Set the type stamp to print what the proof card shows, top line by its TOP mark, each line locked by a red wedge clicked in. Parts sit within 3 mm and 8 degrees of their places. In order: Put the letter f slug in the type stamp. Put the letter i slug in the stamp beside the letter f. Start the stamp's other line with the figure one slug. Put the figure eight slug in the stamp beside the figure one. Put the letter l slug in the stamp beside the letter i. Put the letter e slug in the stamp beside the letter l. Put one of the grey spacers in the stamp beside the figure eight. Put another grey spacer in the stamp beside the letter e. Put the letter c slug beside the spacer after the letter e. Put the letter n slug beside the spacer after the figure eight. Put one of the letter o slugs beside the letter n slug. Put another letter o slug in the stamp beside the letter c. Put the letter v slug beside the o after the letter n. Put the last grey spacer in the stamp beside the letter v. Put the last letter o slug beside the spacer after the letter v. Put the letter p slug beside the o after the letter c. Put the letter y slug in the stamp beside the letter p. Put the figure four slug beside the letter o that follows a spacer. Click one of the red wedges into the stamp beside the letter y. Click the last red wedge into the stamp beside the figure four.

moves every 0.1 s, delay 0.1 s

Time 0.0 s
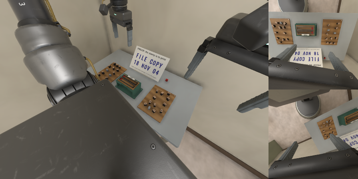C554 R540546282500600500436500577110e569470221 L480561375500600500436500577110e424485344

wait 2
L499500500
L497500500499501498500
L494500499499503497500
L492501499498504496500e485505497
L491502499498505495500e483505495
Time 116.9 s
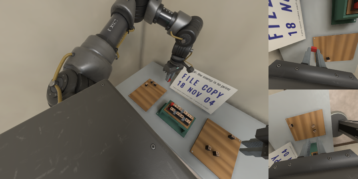C554 R590596256500600500428500431021e619504205 L551613350501600500410501455017e496521366

L486485434499488501500
L487489434499488501500
L487493436500489501500
L489498445499489501500
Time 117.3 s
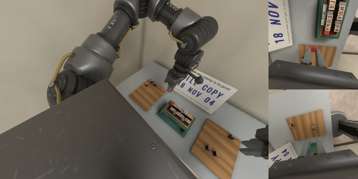C554 R590596256500600500428500431021e619504205 L546607327501600500418501443017e500516362

L491502455499490500500
L493505467499492500500
L495506477500495500500
L497505487
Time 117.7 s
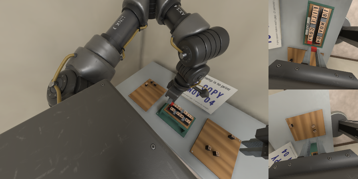C554 R590596256500600500428501431021e619504206 L542607309501600500426501433017e509515355

L499504493499499500500
L499502497
hold
hold
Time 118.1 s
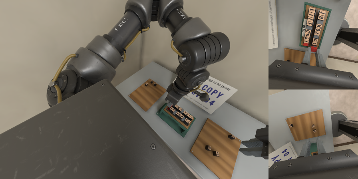C554 R590596256500600500428501431021e619504205 L542609305500600499428500431017e512516354

L500500499
hold
hold
hold
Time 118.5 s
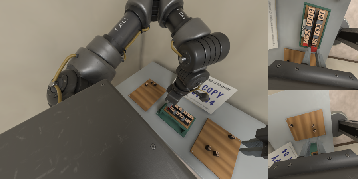C554 R590596256500600501428501431021e619504205 L542609305500600499428500431017e512516354

L500507500e503500497
L500513500501499501500e508506497
L500516500e509510498
L500514500
L500512500
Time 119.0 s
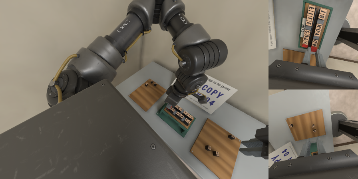C554 R590596256500600501428501431021e619504206 L542613305499600500428500430017e515518353

L500509500
L499508500
L500507500
L500507500
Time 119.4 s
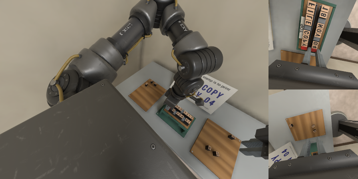C554 R590596256500600500428501431021e619504205 L542617305500600500428500430017e516522353

L500509500
hold
hold
L500504500
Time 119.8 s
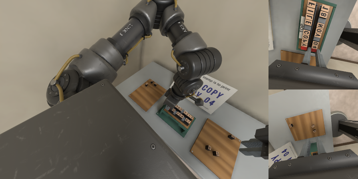C554 R590596256500600501428501431021e619504206 L542618305500600500428501430017e517522353

L500500500
L500498500
L500496500
hold
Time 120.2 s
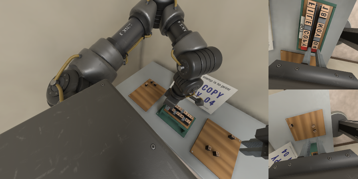C554 R590596256500600500428500431021e619504205 L542617305500600500428500430017e516522353

hold
hold
hold
hold
L500500499
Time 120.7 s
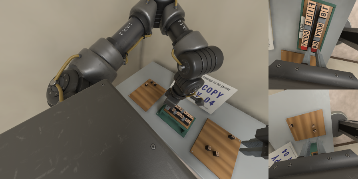C554 R590596256500600500428501431021e619504205 L542617305499600500428500430017e516521353

L500501499
L500502500
hold
hold
hold
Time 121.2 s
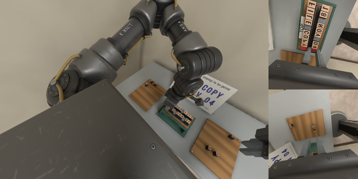C554 R590596256500600500428501431021e619504205 L542617305500600500428500430017e516522353

hold
hold
hold
L500500500500500500510
L500500500500500500504
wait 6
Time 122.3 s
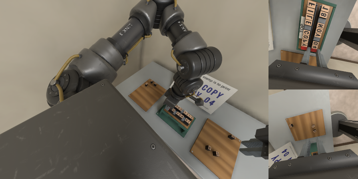C554 R590596256500600500428501431021e619504205 L542617305500600500428500430021e516522353

L500498500
L500495499
L499487501
L497475503
L488467513
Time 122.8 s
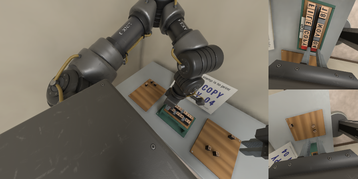C554 R590596256500600500428501431021e619504205 L542616305500600500428500430021e515520353

L474464527
L463467540e437477527
L458474546e430484528
L460481544e434492524
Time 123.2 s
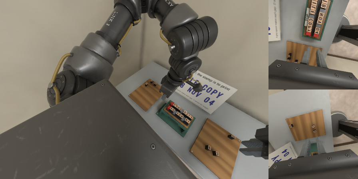C554 R590596256500600501428501431021e619504206 L533602314500600500428500430021e498510360

L466488536e443492515
L474493528e456491507
R501500499 L482497520
L488498513
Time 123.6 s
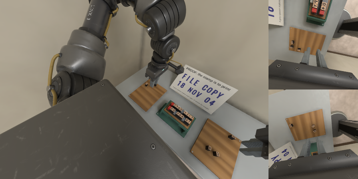C554 R590596256500600500428501431021e619504205 L520596329500600500428500430021e475507367

L493500508
L496501504
hold
L499500500
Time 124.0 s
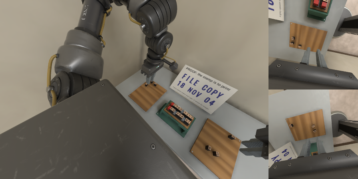C554 R590596256500600500428501431021e619504205 L516596333500600500428500430021e469507368

hold
L500500501
hold
hold
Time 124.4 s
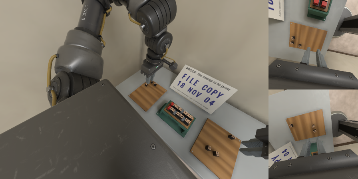C554 R590596256500600501428501431021e619504205 L516596333500600500428500430021e469507368

hold
hold
hold
hold
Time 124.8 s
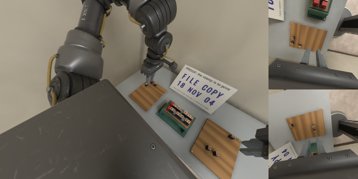C554 R590596256500600501428501431021e619504205 L516596333500600500428500430021e469508369

hold
hold
hold
hold
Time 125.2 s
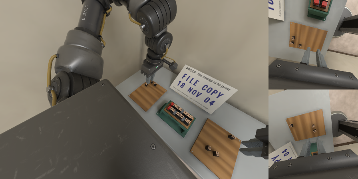C554 R590596256500600500428501431021e619504205 L516596333500600500428500430021e469508368

done
